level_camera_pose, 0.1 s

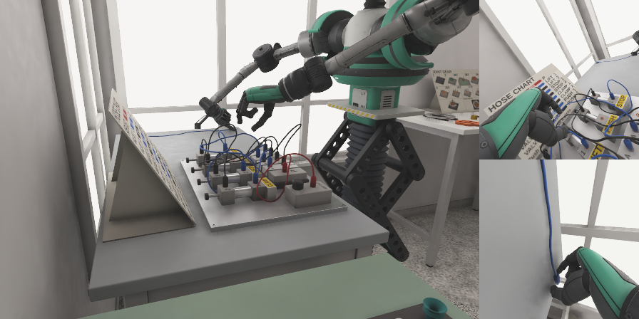R -40 354 1568, 73 64 25, -31 -1 95, 14, tips 13 27 124, 15 68 125, 6 43 74, -10 40 66, -22 39 59. L 22 177 848, -35 90 26, 89 41 -22, 14, tips 15 -26 124, 15 -68 125, 7 -43 74, -10 -40 66, -22 -39 60. Base. Camera 365, 0 31 95, 100 0 0
R490589642573564525469499595014t500500500i500500500m500500500r500500500l500500500 L506544462465590526589541478014t500500500i500500500m500500500r500500500l500500500 B500500500

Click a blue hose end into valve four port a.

R490590642572564524469499595000t502505500i500496500 L505544462465590526589541478014i499500500
